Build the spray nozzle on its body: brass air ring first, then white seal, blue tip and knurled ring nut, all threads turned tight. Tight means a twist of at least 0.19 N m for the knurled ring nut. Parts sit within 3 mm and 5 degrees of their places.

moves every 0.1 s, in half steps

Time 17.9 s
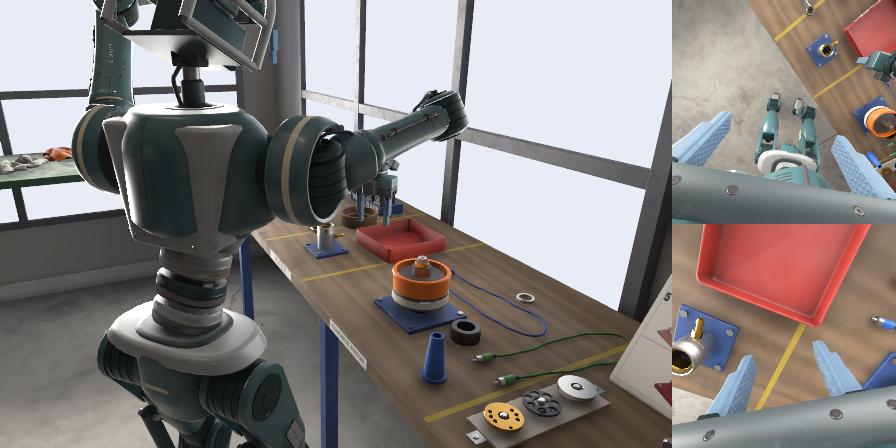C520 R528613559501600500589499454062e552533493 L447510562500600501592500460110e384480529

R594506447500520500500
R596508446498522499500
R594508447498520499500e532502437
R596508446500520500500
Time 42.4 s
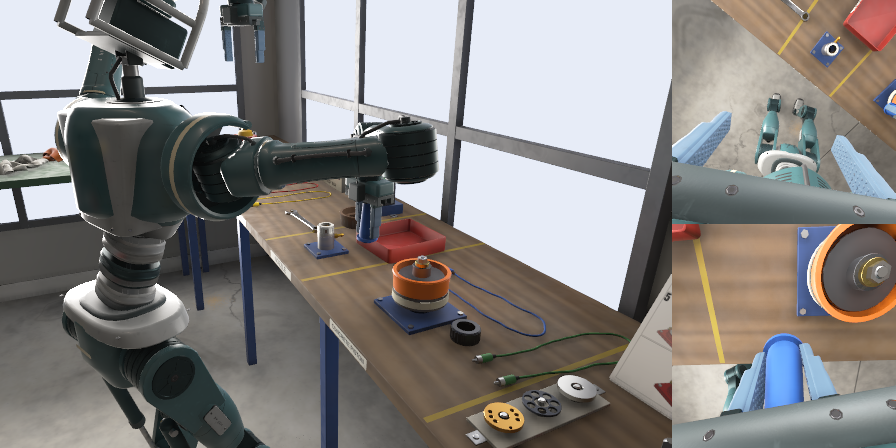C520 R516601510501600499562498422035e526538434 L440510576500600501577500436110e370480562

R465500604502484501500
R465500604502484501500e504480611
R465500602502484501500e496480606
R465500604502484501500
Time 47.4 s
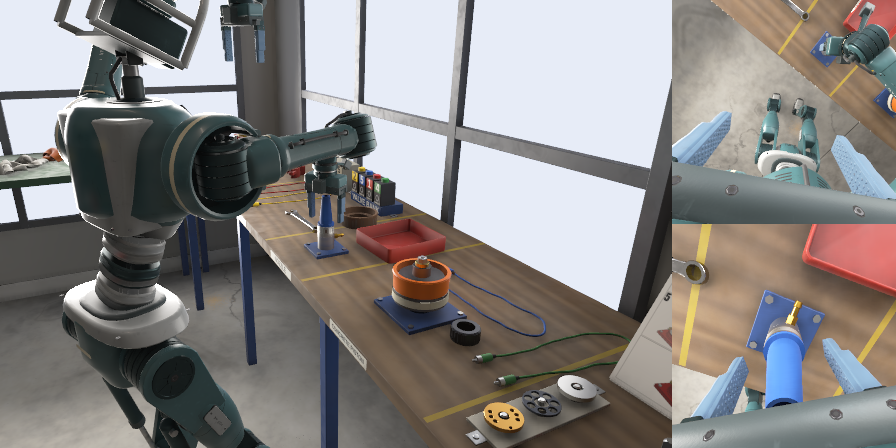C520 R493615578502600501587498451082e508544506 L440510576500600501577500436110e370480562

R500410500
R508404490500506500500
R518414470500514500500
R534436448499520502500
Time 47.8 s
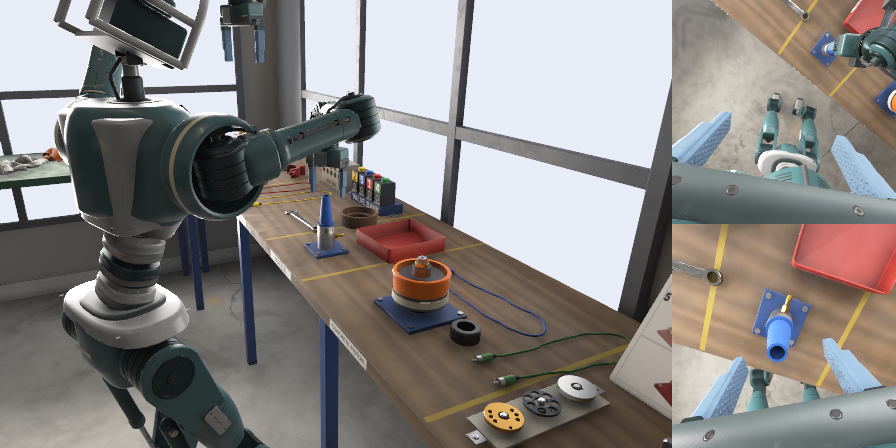C520 R495596575503600502584499446082e510534502 L440510576500600501577500436110e370480562

R549464430499526502500e543472430
R555484417499528502500e545476418
R557496414497528501500
R559500412498530499500
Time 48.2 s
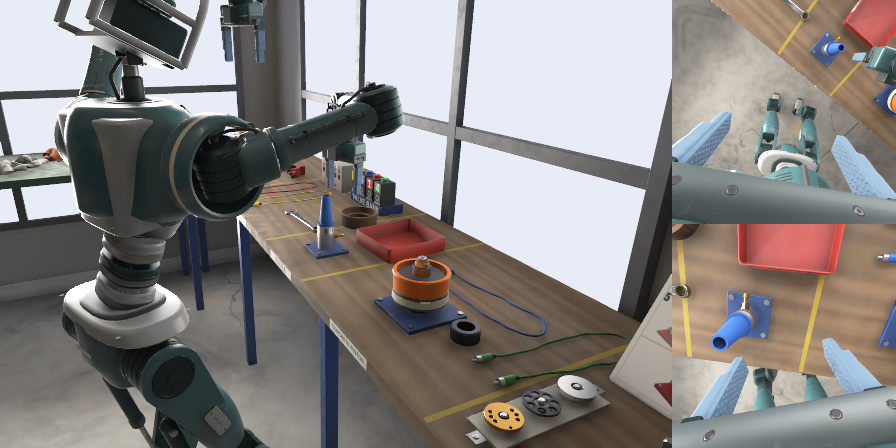C520 R506591558502600501572500430082e520529484 L440510576500600501577500436110e370480562

R559504414500528500500
R559506414500528500500
R559506414497528501500
R558504416497528501500
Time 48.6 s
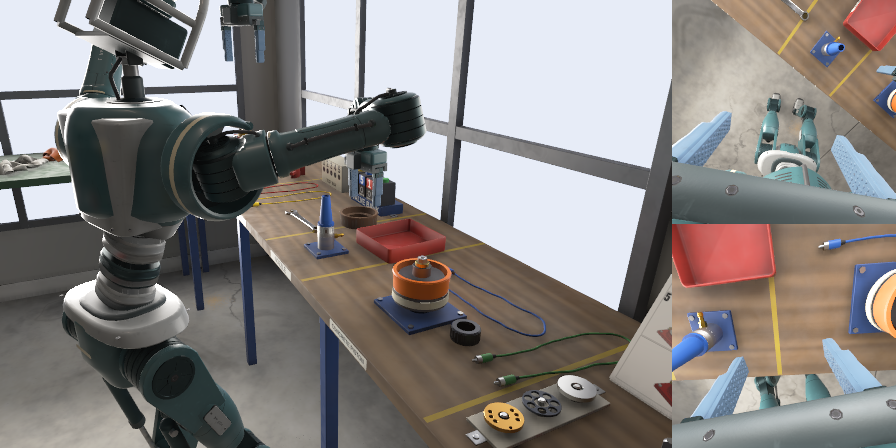C520 R519592539502600501555500416082e526531465 L440510576500600501577500436110e370480562

R559506414500528500500e509508412
R557506412500528500500e502506412
R559506412497530501500
R558506416497530501500
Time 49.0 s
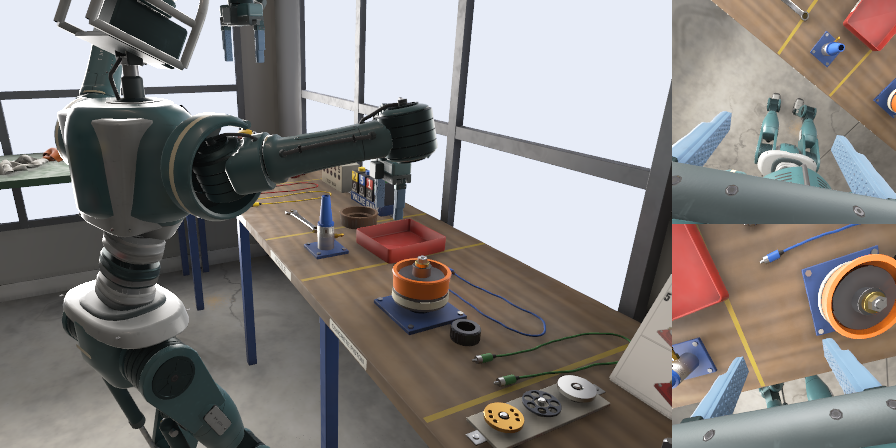C520 R530593522501600501538500407082e527533445 L440510576500600501577500436110e370480562

R558506416500528500500
R559504412500528500500
R559504412500528500500
R558508416500528500500
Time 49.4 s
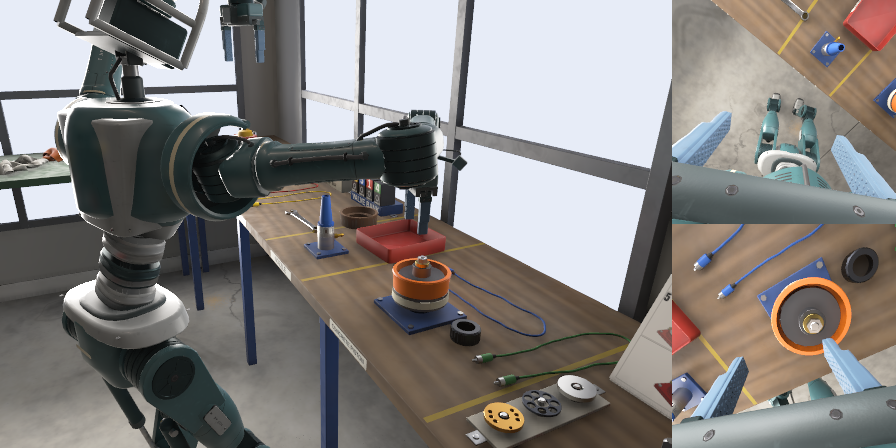C520 R545594501501600501514500401082e525539428 L440510576500600501577500436110e370480562

R559510414498528499500
R556518416498528499500
R555528417500528500500
R552544427500528500500
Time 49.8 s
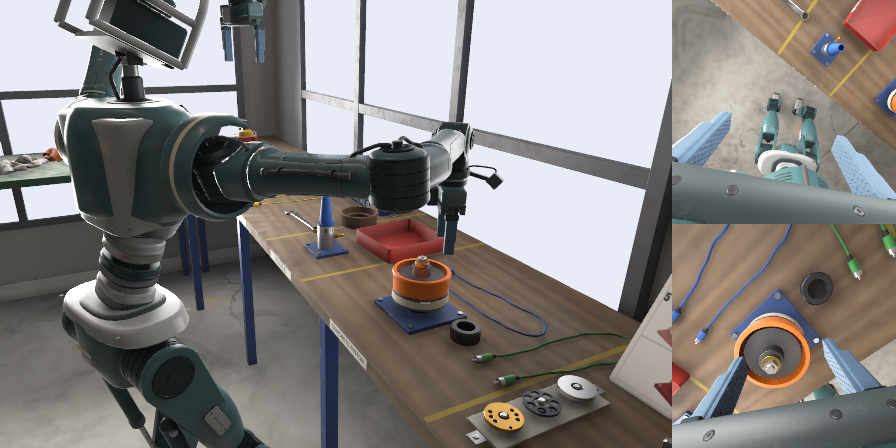C520 R555597484501600500495500400082e520544417 L440510576500600501577500436110e370480562

R548560434500530500500
R537574447500530500500
R526588460500528500500
R517588476500524500500
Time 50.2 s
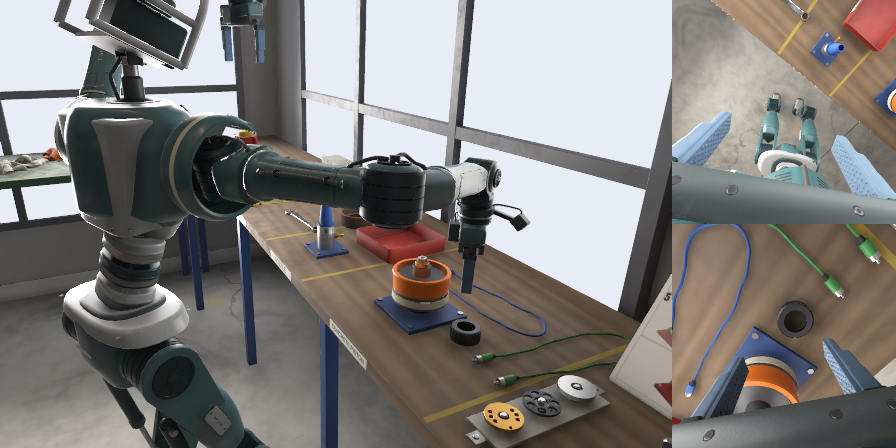C520 R565614470500600500471500404082e518548413 L440510576500600501577500436110e370480562

R508576488500520500500
R503558497500514500500e504500512
R502538501e507498511
R499522502e503498505
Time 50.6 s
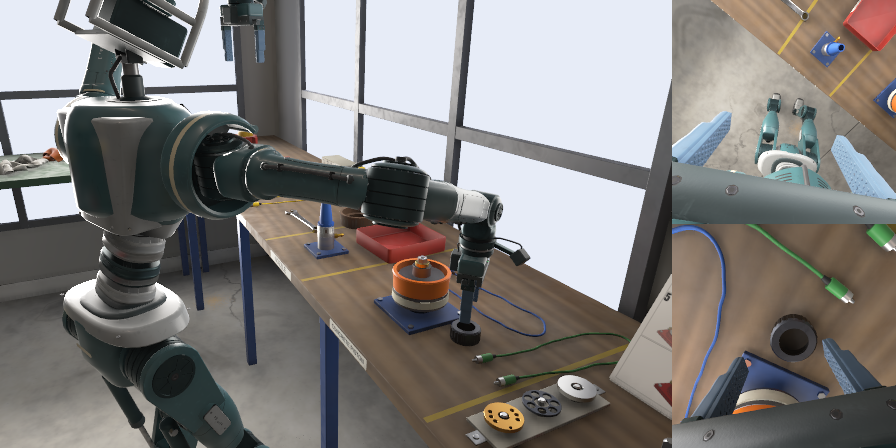C520 R567628468500600500461500408082e520549415 L440510576500600501577500436110e370480562

R498510499e502500501
R500502500e501500498
Re501500498
hold
hold
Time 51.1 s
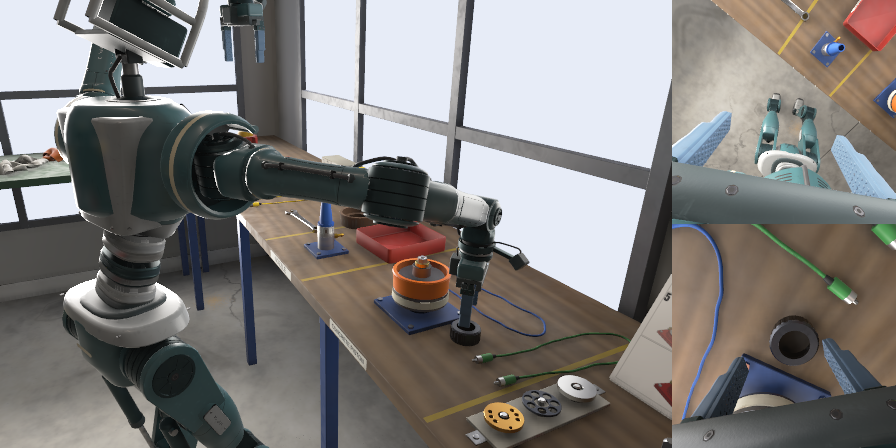C520 R566629468500600500461500408082e520549416 L440510576500600501577500436110e370480562

hold
R499500502
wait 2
R498500499
hold
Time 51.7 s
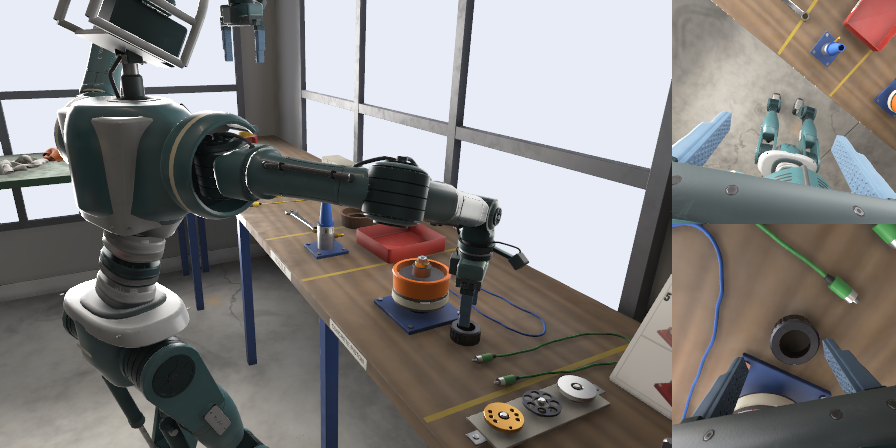C520 R566629469500600500461500408082e520549416 L440510576500600501577500436110e370480562

R499500497
R498508489
R496518480498502499500
R497526484
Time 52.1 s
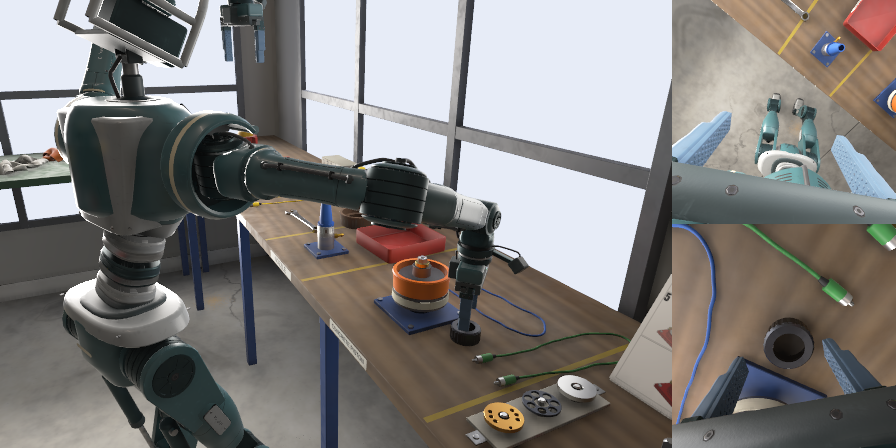C520 R566631466500600500460500408082e519549414 L440510576500600501577500436110e370480562

R498530493499500497500
R499526497
R500518500
R500510500
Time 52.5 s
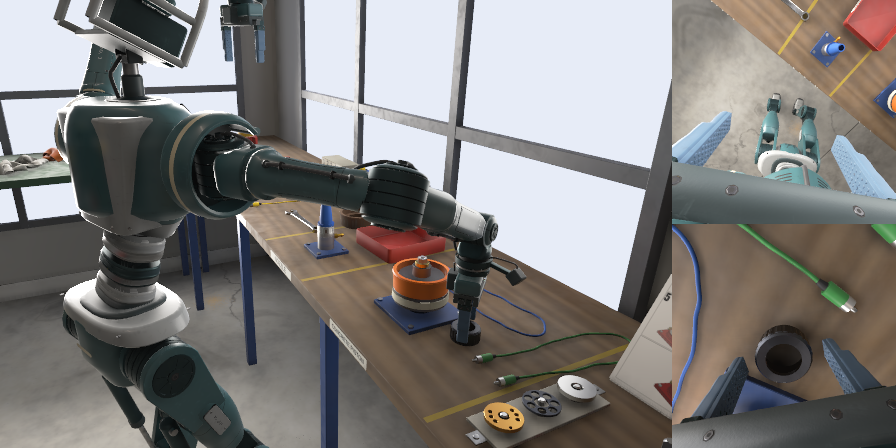C520 R565636465501600499461499408082e520550415 L440510576500600501577500436110e370480562

hold
hold
hold
R500498500500500500471
hold
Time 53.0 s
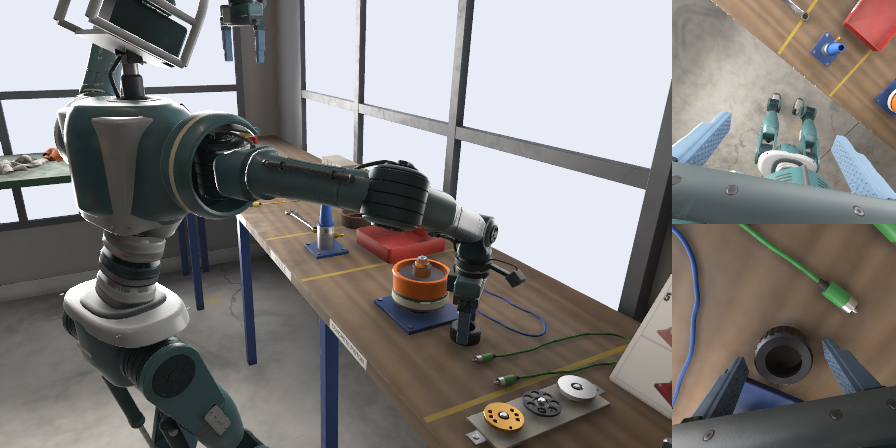C520 R565637465501600499461499408078e520550415 L440510576500600501577500436110e370480562

hold
hold
hold
hold
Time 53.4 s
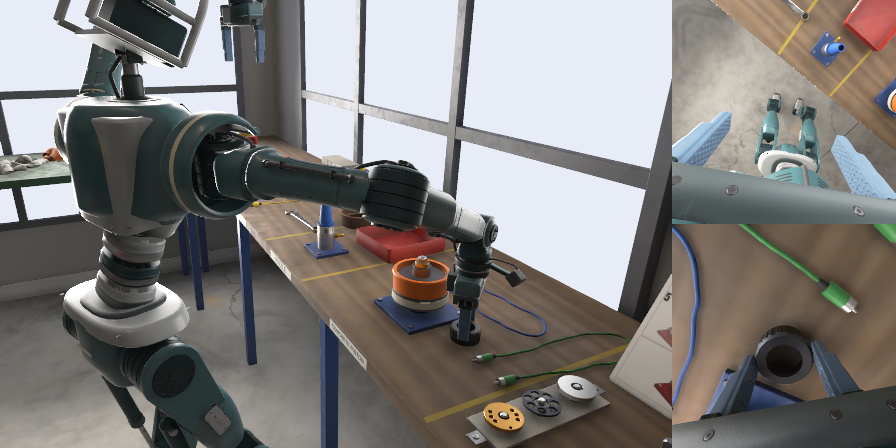C520 R565636465501600499461499408059e520550415 L440510576500600501577500436110e370480562

R500486500500498500500
R500460500500494500500
R499430502500486500500
R496406505500476500500
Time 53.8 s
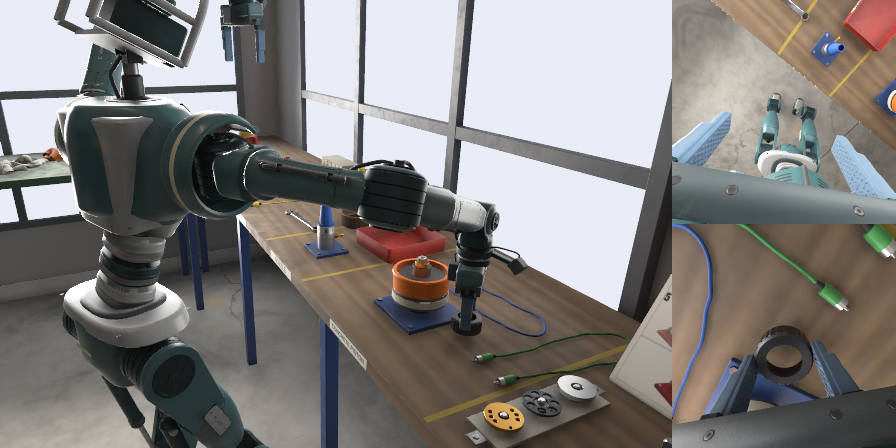C520 R565628465501600499466500406059e518549412 L440510576500600501577500436110e370480562

R492396512499470502500
R485398520499470502500
R475406536500470500500
R468416550500468500500
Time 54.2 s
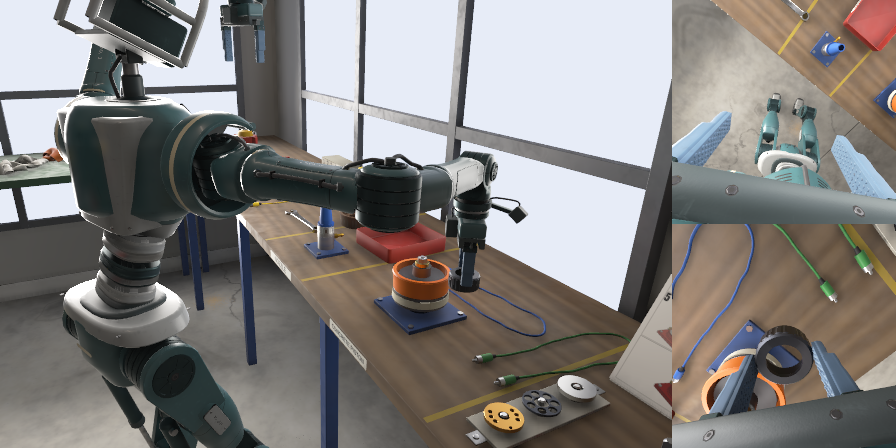C520 R562606470501600500487500401059e517547411 L440510576500600501577500436110e370480562

R459430564499468502500
R451444576499470502500
R447460581500470500500
R443472586500468500500e523474552
